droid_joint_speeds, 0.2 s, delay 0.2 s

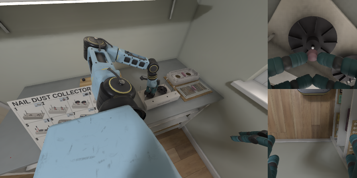R joints 108 22 -87 99 108 -97 -12, 411 -21 275, 0 0 -100, 0 100 0, 112, tips 19 -66 131, 19 66 131, -19 66 131, -19 -66 131. L joints 66 106 -87 120 92 -60 -125, 338 435 61, 13 -13 -98, 74 68 0, 11, tips 18 13 109, 19 -14 109, -19 -7 108, -19 8 109. Torso joints 701. Base. Head 72 49. Camera 77 76 578, 20 63 -75, 95 -30 0

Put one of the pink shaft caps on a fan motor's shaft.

[0.00, 0.00, 0.00, 0.00, 0.00, 0.00, 0.00, 0.00, 0.000, 0.000, 0.000, 0.000, 0.000, 0.000, 0.000, 0.000, 0.000, 0.000, 0.000, 0.000, -0.04, -0.04, -0.04, -0.03, -0.04, 0.08, 0.01, 0.93, 0.000, 0.000, 0.000, 0.000, 0.000, 0.000, 0.000, 0.000, 0.000, 0.000, 0.000, 0.000, 0.000, 0.000, 0.000, 0.00, 0.00, 0.00]
